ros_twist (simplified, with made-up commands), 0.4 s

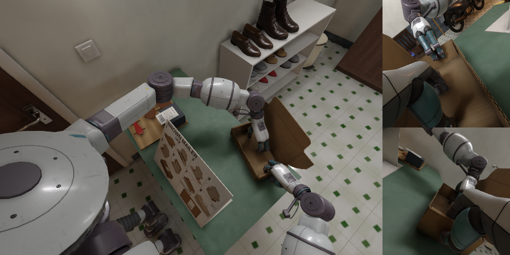R 705 -211 845, 11 31 -94, 31 89 33, 11, tips 22 45 151, 30 76 154, 6 77 152. L 787 -47 823, 0 0 -100, 23 97 0, 68, tips 21 -14 153, 30 -102 155, 6 -102 154. Base. Camera 308 -216 1735, 26 44 -86, 79 -61 -7

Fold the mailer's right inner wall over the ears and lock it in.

right_twist: {linear: {x: 0.001, y: -0.001, z: 0.001}, angular: {x: 0.06, y: -0.02, z: 0.01}}
right_gripper: {position: 0.000}
right_thumb: {thumb_x: 0.000, thumb_y: 0.000, thumb_z: 0.000}
right_index: {index_x: 0.000, index_y: 0.000, index_z: 0.000}
right_middle: {middle_x: 0.000, middle_y: 0.000, middle_z: 0.000}
left_twist: {linear: {x: 0.000, y: 0.000, z: 0.000}, angular: {x: 0.00, y: 0.00, z: 0.00}}
left_gripper: {position: 0.053}
left_thumb: {thumb_x: 0.000, thumb_y: 0.000, thumb_z: 0.000}
left_index: {index_x: 0.000, index_y: 0.000, index_z: 0.000}
left_middle: {middle_x: 0.001, middle_y: -0.002, middle_z: 0.002}
cmd_vel: {linear: {x: 0.000, y: 0.000}, angular: {z: 0.000}}
